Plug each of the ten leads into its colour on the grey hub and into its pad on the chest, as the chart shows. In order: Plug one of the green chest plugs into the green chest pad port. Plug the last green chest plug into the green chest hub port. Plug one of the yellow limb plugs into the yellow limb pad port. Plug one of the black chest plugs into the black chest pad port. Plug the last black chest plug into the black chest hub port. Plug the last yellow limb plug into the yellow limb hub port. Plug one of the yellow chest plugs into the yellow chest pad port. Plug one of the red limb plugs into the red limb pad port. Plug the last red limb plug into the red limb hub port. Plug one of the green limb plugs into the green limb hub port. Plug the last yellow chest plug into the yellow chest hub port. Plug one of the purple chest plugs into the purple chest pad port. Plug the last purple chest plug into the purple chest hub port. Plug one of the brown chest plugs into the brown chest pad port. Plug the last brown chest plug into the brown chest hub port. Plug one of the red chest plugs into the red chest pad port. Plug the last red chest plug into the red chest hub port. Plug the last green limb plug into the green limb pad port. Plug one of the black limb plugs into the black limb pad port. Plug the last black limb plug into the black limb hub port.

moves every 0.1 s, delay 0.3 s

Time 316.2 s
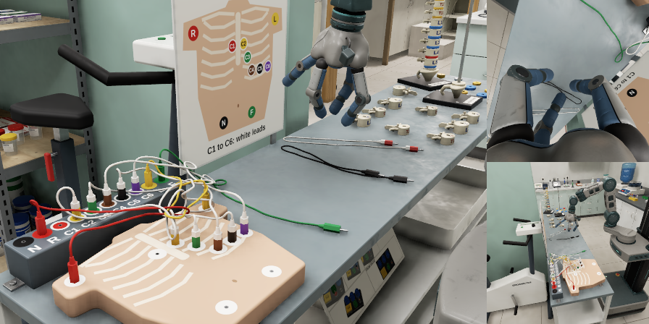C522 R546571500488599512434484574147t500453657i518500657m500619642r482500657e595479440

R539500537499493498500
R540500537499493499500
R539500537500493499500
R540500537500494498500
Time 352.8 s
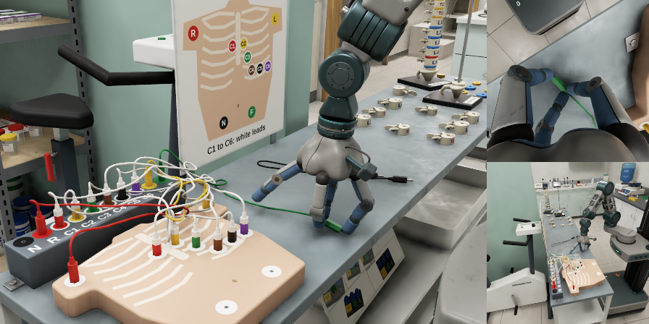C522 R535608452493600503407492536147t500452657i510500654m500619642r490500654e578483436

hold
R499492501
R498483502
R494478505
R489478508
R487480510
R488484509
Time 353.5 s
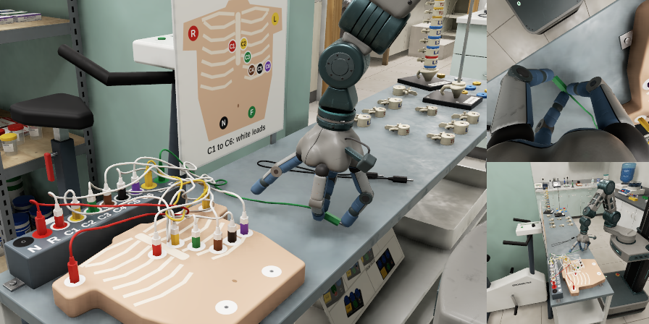C522 R534602453492600503407492536147t500453657i510500654m500619642r490500654e582481435

R493492506
hold
hold
hold
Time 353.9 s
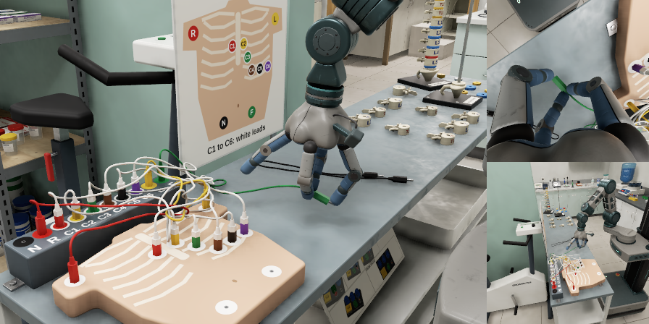C522 R529595457492600503407492536147t500453657i510500654m500619642r490500654e582481435

Rt500506500
Rt500511503
R500499500
Rt500508503
Rt500509502
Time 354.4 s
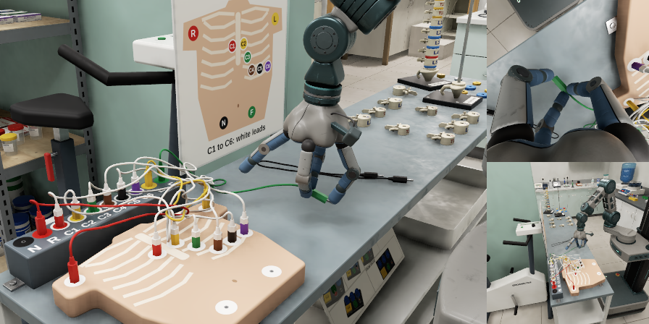C522 R529595457492600503407492536144t500455658i510500654m500619642r490500654e582481435

Rt500511501
hold
hold
hold
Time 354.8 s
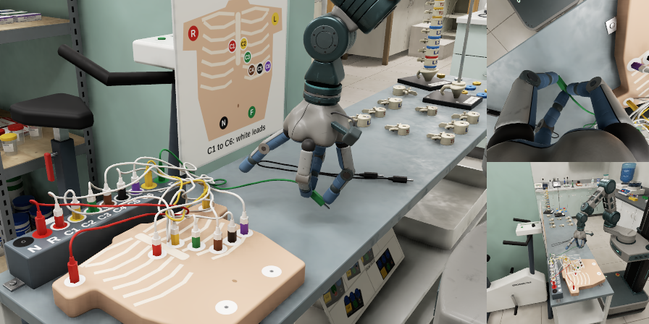C522 R529595457492600503407492536134t500465662i510500654m500619642r490500654e582481435

hold
R497491490502498505500
R494480479503496510500
R492472468505494514500
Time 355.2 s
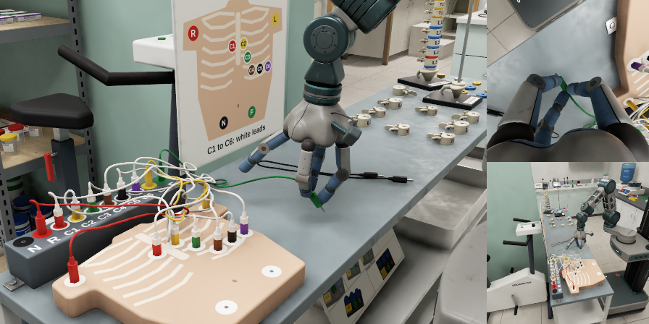C522 R529595457492600503407492536128t500472662i510500654m500619642r490500654e582481435

R489471461505492517500
R486475456505491519500
R485479453504491520500e536500489
R484485451504491520500e525501489
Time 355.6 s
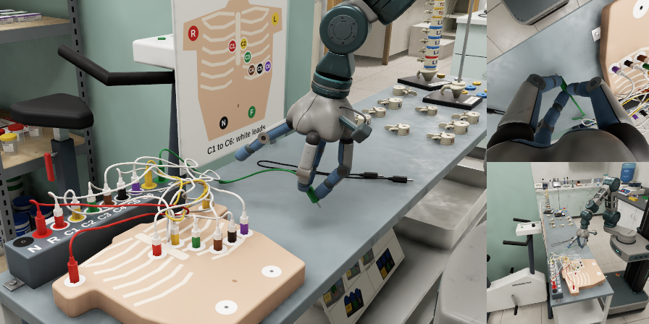C522 R526587447476597508407475529127t500472662i510500654m500619642r490500654e598477428

R485489447503491521500e515501486
R483494447502491521500e504501487
R483500452502491519500e491502487
R488510463501493514500e479504487
